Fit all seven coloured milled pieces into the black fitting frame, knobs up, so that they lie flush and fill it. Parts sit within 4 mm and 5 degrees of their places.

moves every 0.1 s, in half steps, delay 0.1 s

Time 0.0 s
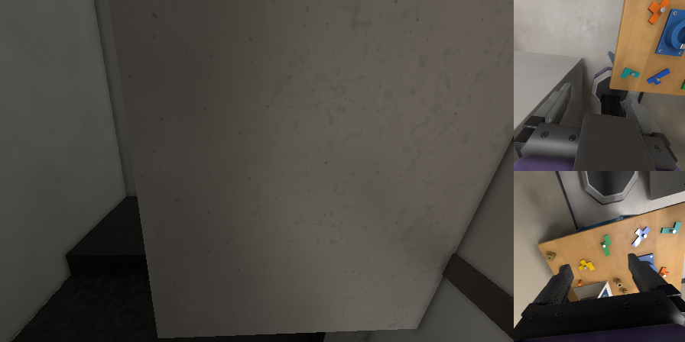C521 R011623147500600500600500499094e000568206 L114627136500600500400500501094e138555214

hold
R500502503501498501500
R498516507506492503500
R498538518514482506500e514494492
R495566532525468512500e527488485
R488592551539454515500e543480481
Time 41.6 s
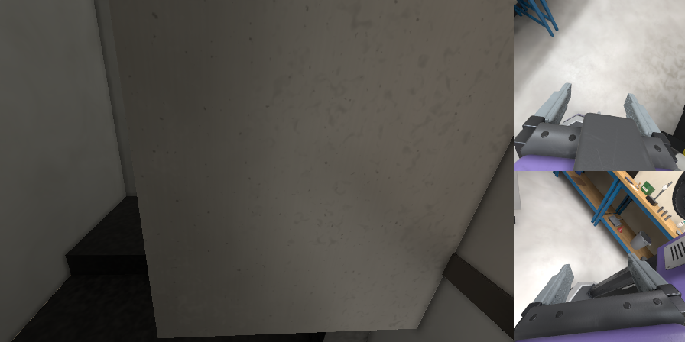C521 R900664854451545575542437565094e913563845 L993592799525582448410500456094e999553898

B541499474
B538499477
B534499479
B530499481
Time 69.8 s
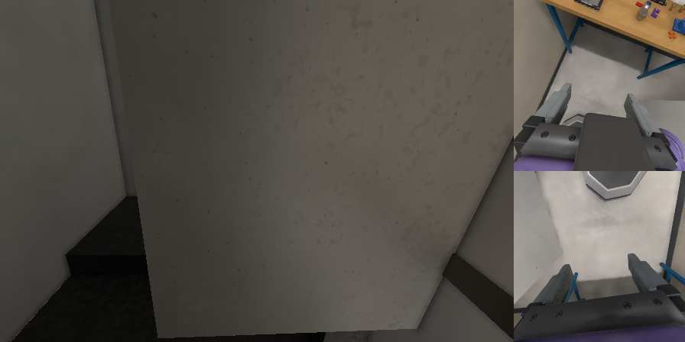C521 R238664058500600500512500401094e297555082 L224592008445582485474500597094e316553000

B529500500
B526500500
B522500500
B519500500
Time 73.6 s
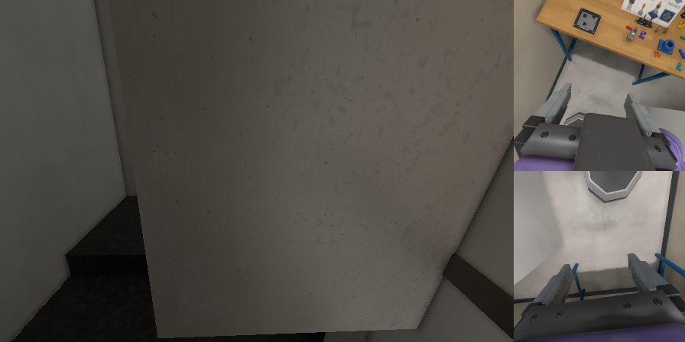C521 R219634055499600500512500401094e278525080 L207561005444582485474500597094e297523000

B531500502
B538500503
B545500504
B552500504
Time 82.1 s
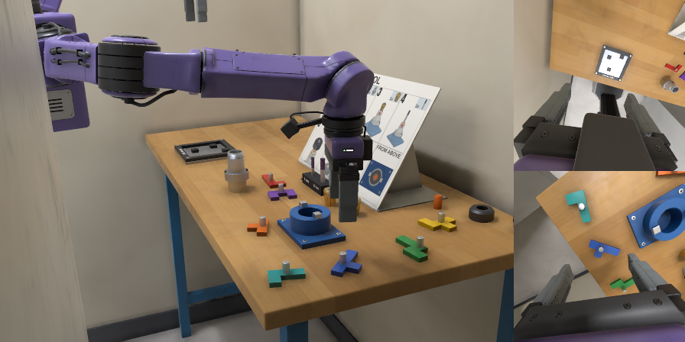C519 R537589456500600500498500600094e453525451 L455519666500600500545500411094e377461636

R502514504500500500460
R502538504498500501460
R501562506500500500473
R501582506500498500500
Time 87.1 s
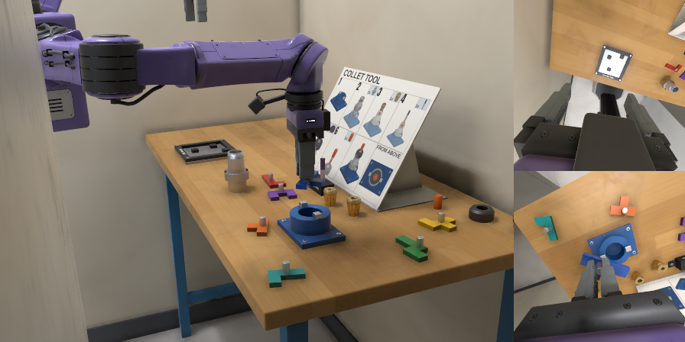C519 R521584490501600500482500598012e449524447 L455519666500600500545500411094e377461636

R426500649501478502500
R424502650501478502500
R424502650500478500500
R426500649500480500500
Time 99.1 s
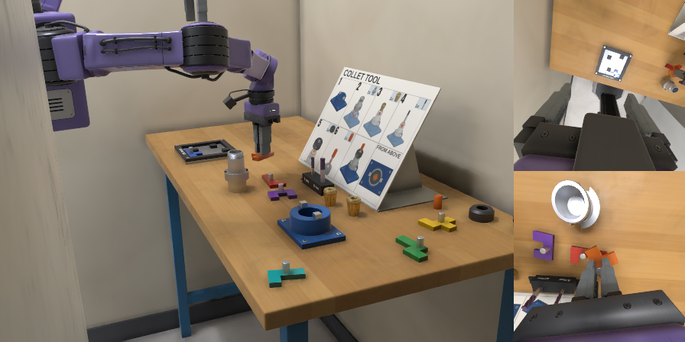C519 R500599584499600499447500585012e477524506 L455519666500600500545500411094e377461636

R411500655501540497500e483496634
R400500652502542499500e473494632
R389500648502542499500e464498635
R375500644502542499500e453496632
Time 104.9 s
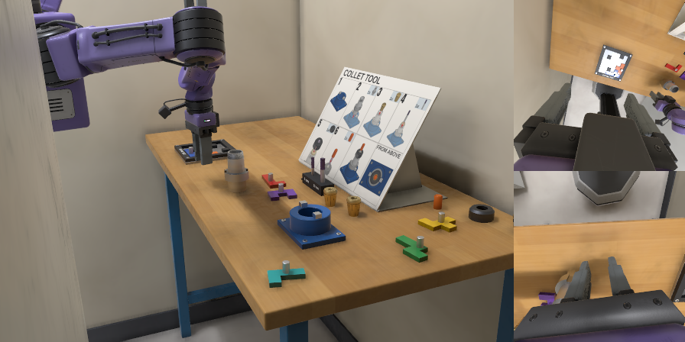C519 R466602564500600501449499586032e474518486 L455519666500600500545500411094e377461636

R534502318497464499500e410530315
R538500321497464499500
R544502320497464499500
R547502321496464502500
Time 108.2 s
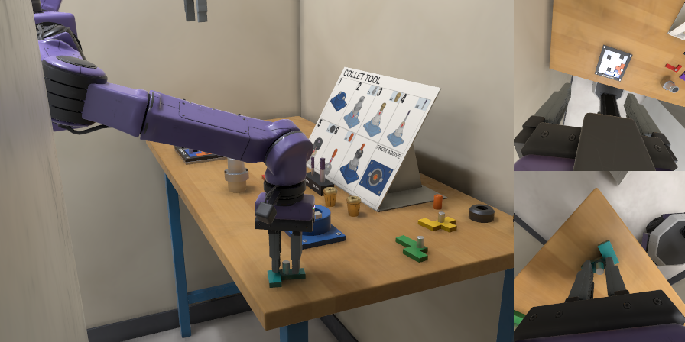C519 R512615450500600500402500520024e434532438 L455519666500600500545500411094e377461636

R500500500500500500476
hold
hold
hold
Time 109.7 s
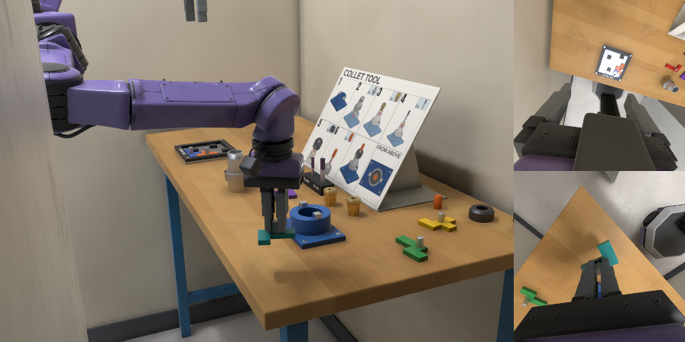C519 R505597461501600500404501529012e425533436 L455519666500600500545500411094e377461636

R419492650500538500500
R421498656501538502500
R422500660503540501500
R425500661503540501500
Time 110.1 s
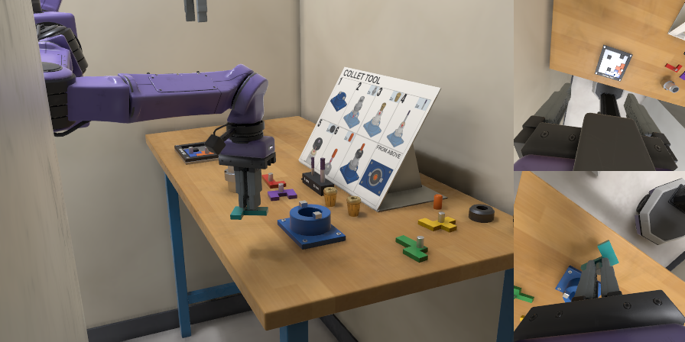C519 R492596487501600499413501550012e425532435 L455519666500600500545500411094e377461636

R429500663503540501500
R431502664501538502500
R434502665503538501500
R437502666503538501500
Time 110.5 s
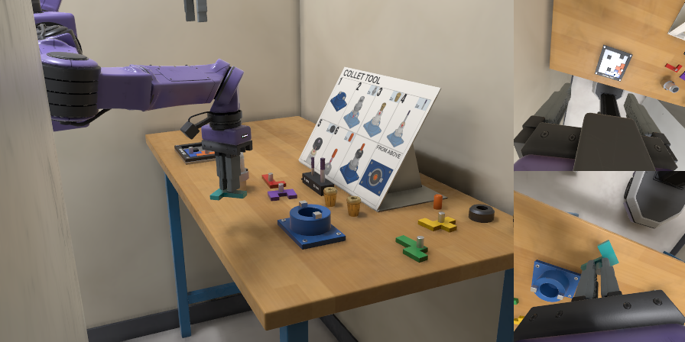C519 R483596508501600499424501564012e437529440 L455519666500600500545500411094e377461636

R440500666503540501500
R443500669503540501500
R448500669503540501500
R451502671503538501500
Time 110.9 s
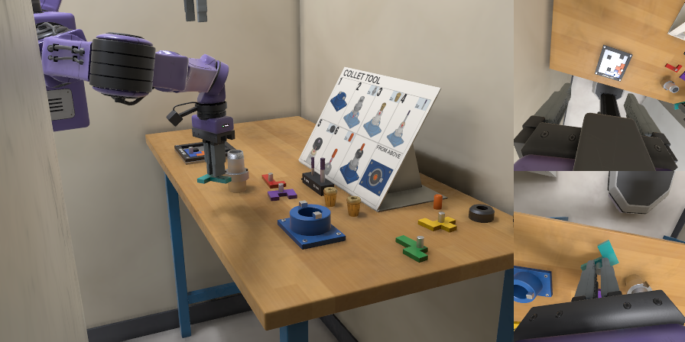C519 R474596533501600499439501579012e456523454 L455519666500600500545500411094e377461636

R454500672503538501500e611462660
R457500673503540501500e595468672
R460500674503540501500e575474678
R464500665503538501500e554480673
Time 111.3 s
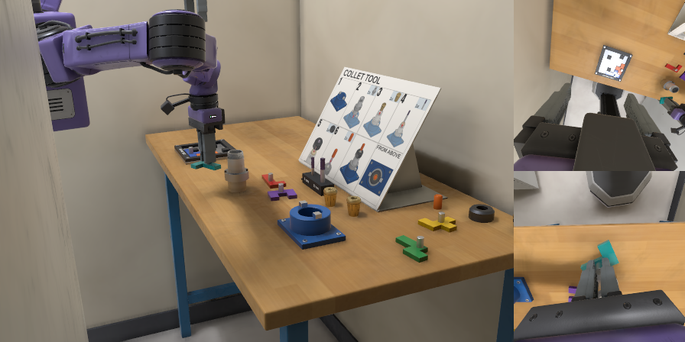C519 R468596559500600499456501590012e472517479 L455519666500600500545500411094e377461636

R468500651503532501500e535484658
R476500615503524501500e520492617
R484500579503516501500
R490500541
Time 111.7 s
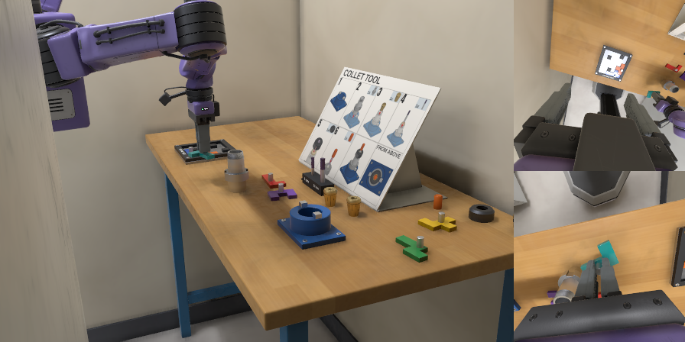C519 R464596579500600499469501595012e476515500 L455519667500600500545500411094e377461636

hold
hold
R499500503500502500500
hold
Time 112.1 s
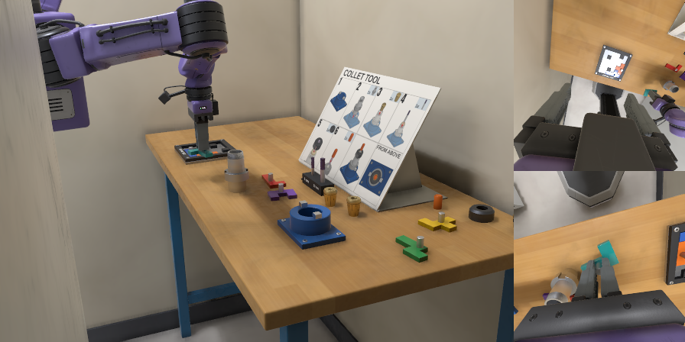C519 R463596581500600500471500596012e476515502 L455519666500600500545500411094e377461636

hold
B501500501
B509500505
B522500513
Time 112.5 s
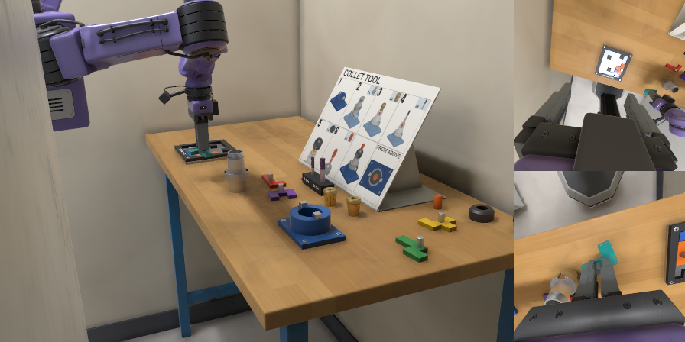C519 R464596582500600500471500596012e478515504 L455518667500600500546500411094e377461636

B538501522
L510508510 B550501530
B557502533
R504502507 B557502533
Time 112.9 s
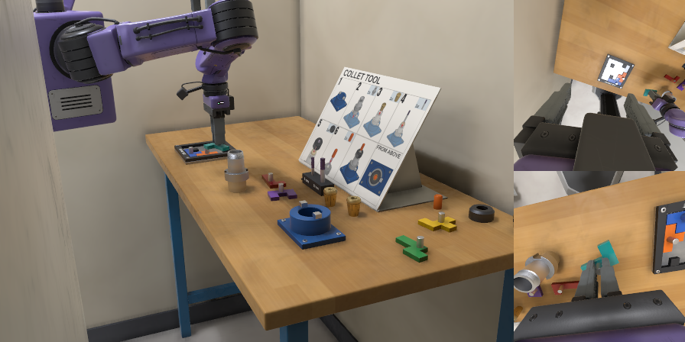C519 R478596599500600500464500593012e498515522 L463519683500600500552500415094e387461646

B552502530
B543501524
B529501516
R497498495 L496494493 B513500507
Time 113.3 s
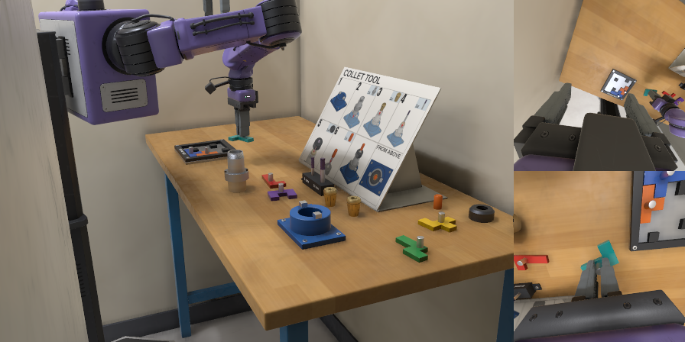C519 R491596617500600500457500590012e515514541 L469519700500600500558500419094e396461657

R496498493
hold
hold
L500502500
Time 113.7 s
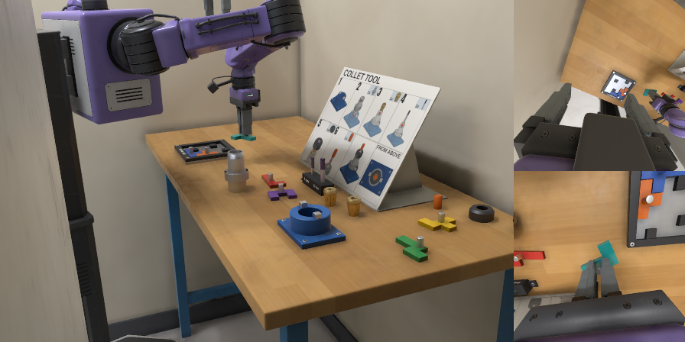C519 R490596616500600500457500590012e516514541 L469518699500600500559500419094e397461657

hold
hold
hold
hold
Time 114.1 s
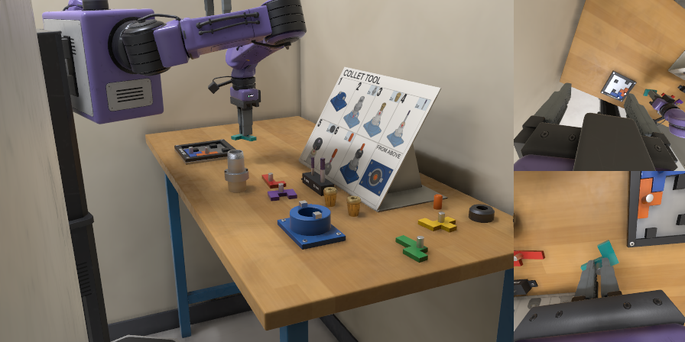C519 R491596617500600500457500590012e516514542 L469519700500600500559500419094e397461657

hold
hold
hold
R496500509500502500500
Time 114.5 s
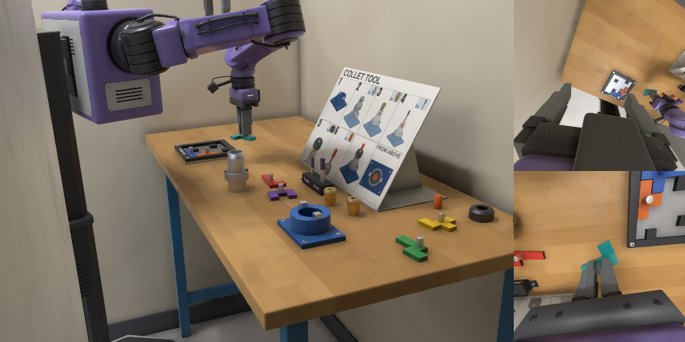C519 R491596617500600500457500590012e516514542 L469519700500600500559500419094e396461657

R488500520500506500500
R472498549500512500500
R453498582500520500500e480496590
R437500616500528500500e466500623
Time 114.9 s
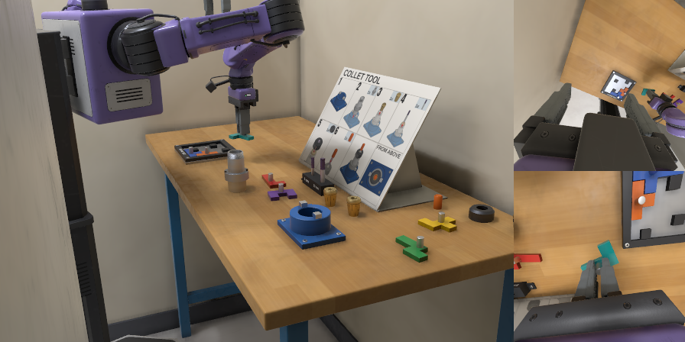C519 R487596622500600500462500592012e514514549 L469519699500600500559500419094e396461657

R424500636500534500500e450504640
R418500647502536499500e435506646
R418502647502536499500e424512641
R424512629503532501500e423520623
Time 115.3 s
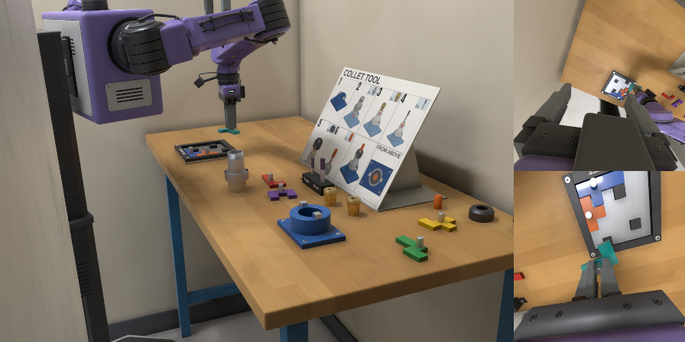C519 R476596644500600499479501598012e505514570 L469519700500600500559500419094e396461657

R439528606503528501500e430530599
R458552570e451542565
R476570540
R489568517
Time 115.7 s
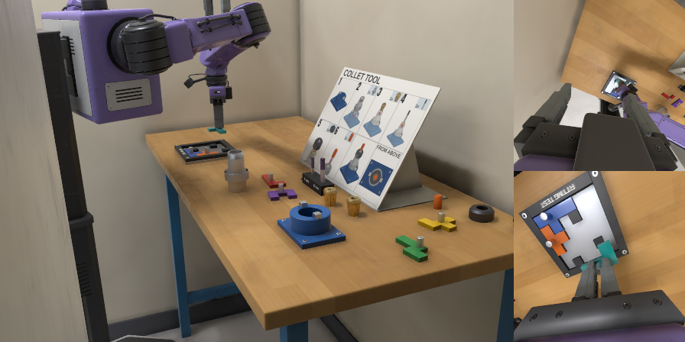C519 R468603657500600499491501600012e496520583 L469519700500600500559500419094e396461657

R497552506502502499500
R500532500
hold
hold
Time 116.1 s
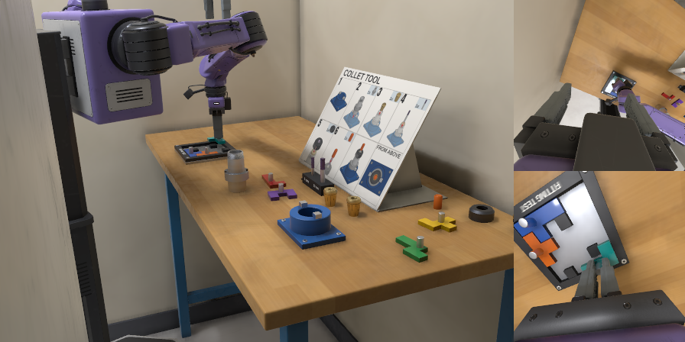C519 R467609658500600500492500600012e495523585 L469519700500600500559500419094e396461657

hold
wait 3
R500502500
R500506500
R500510500
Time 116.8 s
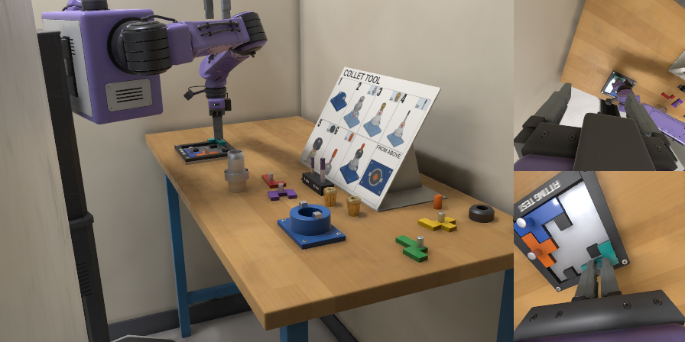C519 R467610658500600500491500600012e495524585 L469519700500600500559500419094e396461657

R500512500
R500512500
R500512500
R500512500
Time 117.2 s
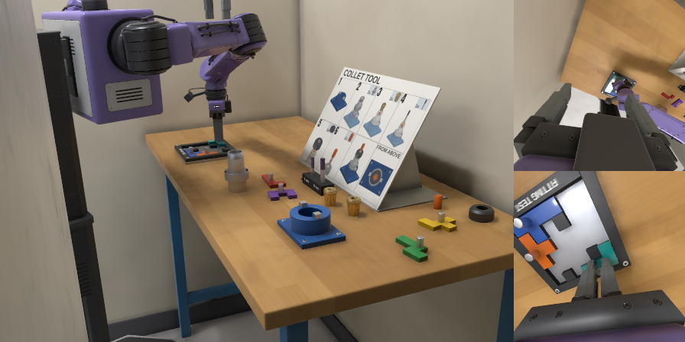C519 R467612658500600500491500600012e494525585 L469519700500600500559500419094e396461657

R500510500
hold
hold
hold
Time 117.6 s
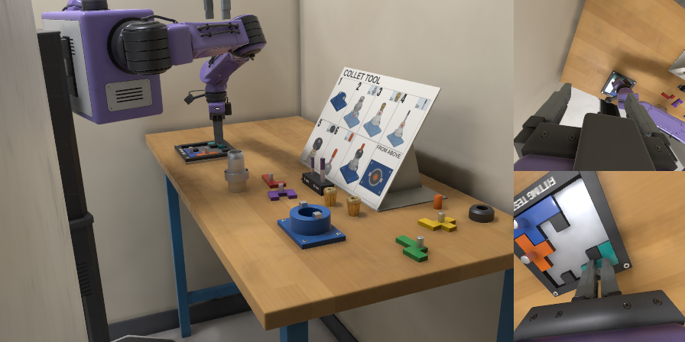C519 R467613658500600500491500600012e494525585 L469519700500600500559500419094e396461657

R500502500500500500510
R500502500500500500507
hold
hold
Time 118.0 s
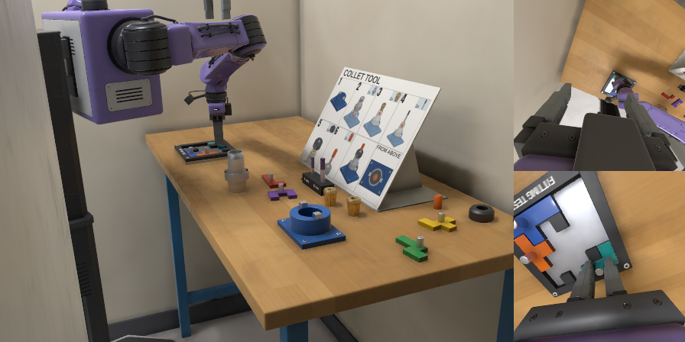C519 R467613658500600500491500600019e494525585 L469519700500600500559500419094e396461657

R499492498
R499482498e504492495
R501462497e509484491
R504440491500498500500e516470483
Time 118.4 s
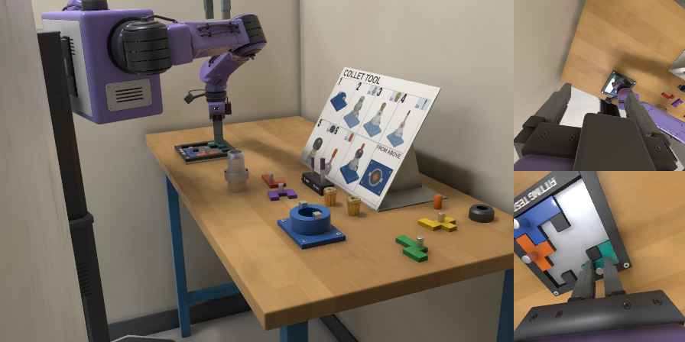C519 R467611658500600500491500600019e495524585 L469519700500600500559500419094e396461657

R512436468500494500500
R528450433500490500500
R542470396500484500513e565462413
R555486366500478500500e576474384
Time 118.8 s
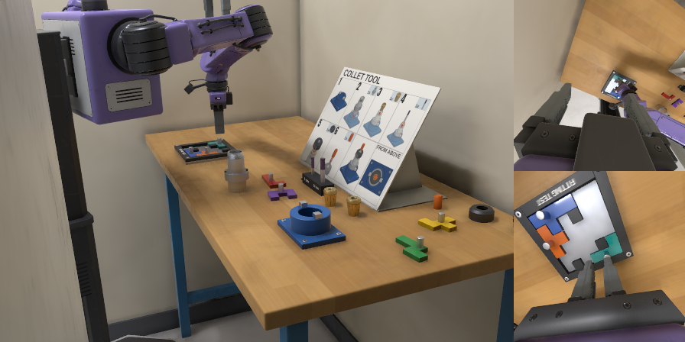C519 R471603650500600501487499599026e501518578 L469519700500600500559500419094e396461657

R564496345498476501500e577480361
R568498334498474501500e571484344
R567500330498472501500e556488338
R566500328498472501500e544494324
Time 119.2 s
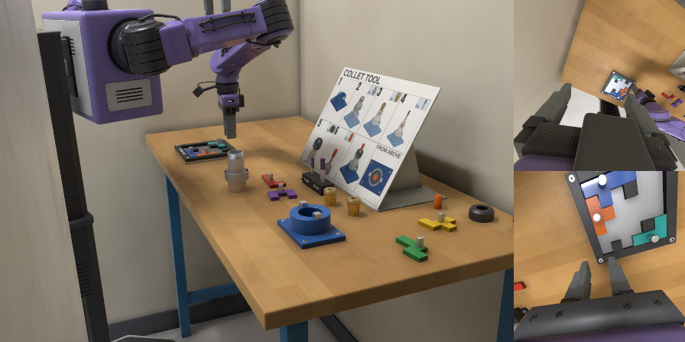C519 R481602627500600501474499597032e513515555 L469519700500600500559500419094e397461657

R564502327497472499500e528500319
R566502326497472499500e510508311
R566502326497472499500e490514303
R566502328498472501500e468522297
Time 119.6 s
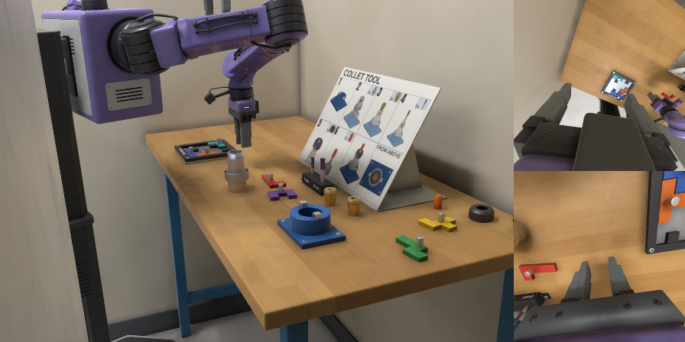C519 R492602601500600501460499592032e516515527 L469519700500600500559500419094e396461657

R566500328498472501500e444528294
R566502328496472502500e421540297
R565502329497472499500
R565502329497472499500
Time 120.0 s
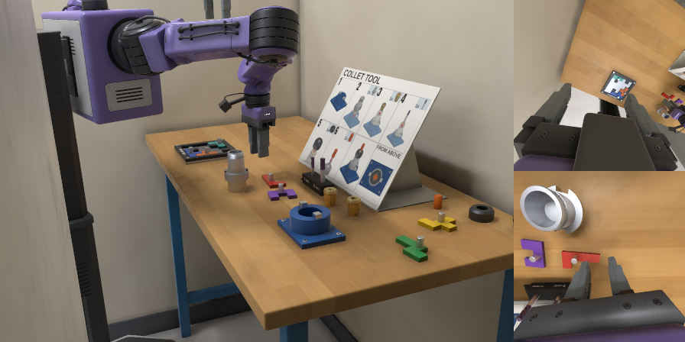C519 R503602575500600501447499585032e507521495 L469519700500600500559500419094e397461657

R558508342497474499500
R549522363496478500500
R535530397496484500500
R522534436
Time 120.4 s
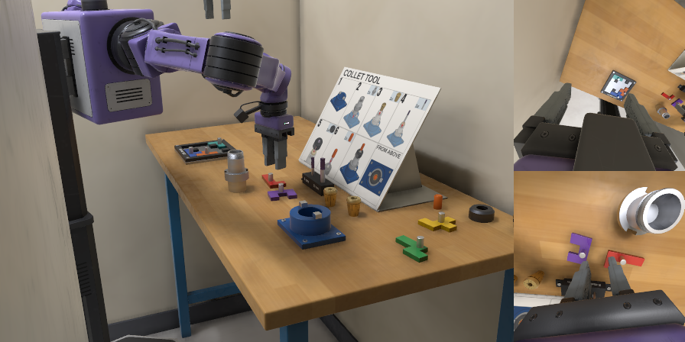C519 R512604554500600501437499578032e489529475 L469519699500600500559500419094e397461657

R512528467
hold
hold
hold
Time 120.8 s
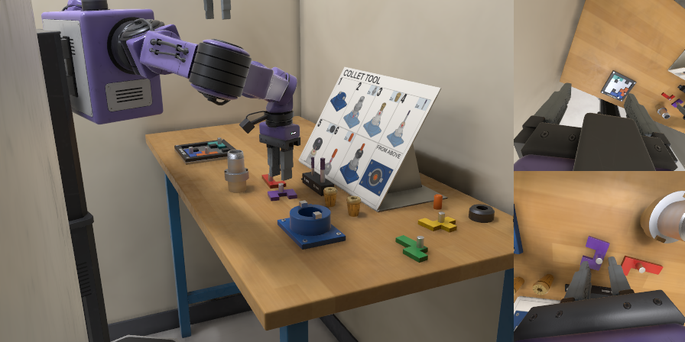C519 R513607550500600500435500576032e486531473 L469519700500600500559500419094e396461657

hold
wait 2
R500510500
R498522501
R498534501
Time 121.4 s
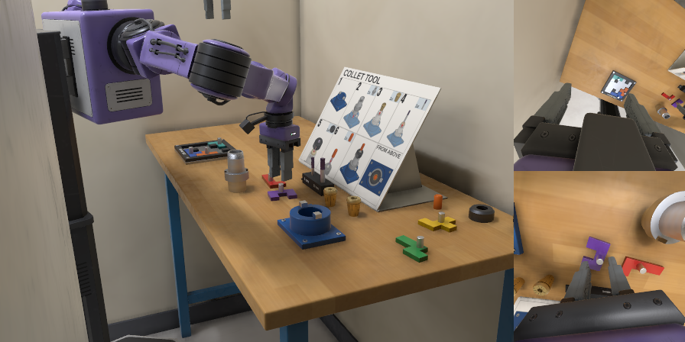C519 R513608549500600500436500576032e487530473 L469519700500600500559500419094e396461657

R498540501500500500492
R500536500
R500526500
R500514500
